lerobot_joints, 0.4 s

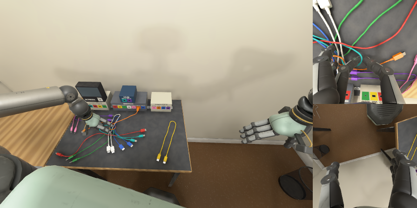R joints 144 57 -139 125 -74 21 59, 424 -330 275, 0 0 -100, 0 100 0, 126, tips 0 -75 145, 23 74 147, 0 74 147, -23 74 147. L joints 83 82 -109 108 -62 -12 38, 405 471 43, 7 2 -100, -23 97 0, 0, tips 0 2 143, 23 -78 145, 0 -8 149, -23 -78 145. Torso joints 797. Base. Camera 130 21 700, 64 17 -75, 25 -97 0
{"right_j1.pos": 144.1, "right_j2.pos": 57.3, "right_j3.pos": -139.3, "right_j4.pos": 125.3, "right_j5.pos": -74.3, "right_j6.pos": 20.9, "right_j7.pos": 58.8, "right_grip.pos": 100, "right_thumb_x.pos": 0.0, "right_thumb_y.pos": -75.3, "right_thumb_z.pos": 145.1, "right_index_x.pos": 23.0, "right_index_y.pos": 73.7, "right_index_z.pos": 146.7, "right_middle_x.pos": 0.0, "right_middle_y.pos": 73.7, "right_middle_z.pos": 146.7, "right_ring_x.pos": -23.0, "right_ring_y.pos": 73.7, "right_ring_z.pos": 146.7, "left_j1.pos": 83.4, "left_j2.pos": 81.8, "left_j3.pos": -108.9, "left_j4.pos": 108.5, "left_j5.pos": -62.4, "left_j6.pos": -11.5, "left_j7.pos": 37.9, "left_grip.pos": 0, "left_thumb_x.pos": 0.0, "left_thumb_y.pos": 2.1, "left_thumb_z.pos": 142.8, "left_index_x.pos": 23.0, "left_index_y.pos": -77.7, "left_index_z.pos": 144.9, "left_middle_x.pos": 0.0, "left_middle_y.pos": -8.3, "left_middle_z.pos": 148.8, "left_ring_x.pos": -23.0, "left_ring_y.pos": -77.7, "left_ring_z.pos": 145.3, "t1.pos": 797.0, "forward.pos": 0.0, "left.pos": 0.0, "turn_left.pos": 0.0}

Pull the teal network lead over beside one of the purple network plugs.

{"right_j1.pos": 144.2, "right_j2.pos": 57.4, "right_j3.pos": -139.3, "right_j4.pos": 125.3, "right_j5.pos": -74.3, "right_j6.pos": 20.9, "right_j7.pos": 58.8, "right_grip.pos": 100, "right_thumb_x.pos": 0.0, "right_thumb_y.pos": -75.3, "right_thumb_z.pos": 145.1, "right_index_x.pos": 23.0, "right_index_y.pos": 73.6, "right_index_z.pos": 146.8, "right_middle_x.pos": 0.0, "right_middle_y.pos": 73.6, "right_middle_z.pos": 146.8, "right_ring_x.pos": -23.0, "right_ring_y.pos": 73.6, "right_ring_z.pos": 146.8, "left_j1.pos": 86.2, "left_j2.pos": 83.5, "left_j3.pos": -105.8, "left_j4.pos": 111.0, "left_j5.pos": -68.2, "left_j6.pos": -10.2, "left_j7.pos": 39.3, "left_grip.pos": 0, "left_thumb_x.pos": 0.0, "left_thumb_y.pos": -2.1, "left_thumb_z.pos": 141.1, "left_index_x.pos": 23.0, "left_index_y.pos": -78.1, "left_index_z.pos": 144.8, "left_middle_x.pos": 0.0, "left_middle_y.pos": 11.2, "left_middle_z.pos": 139.1, "left_ring_x.pos": -23.0, "left_ring_y.pos": -78.0, "left_ring_z.pos": 145.3, "t1.pos": 797.0, "forward.pos": -0.1, "left.pos": 0.1, "turn_left.pos": 0.0}
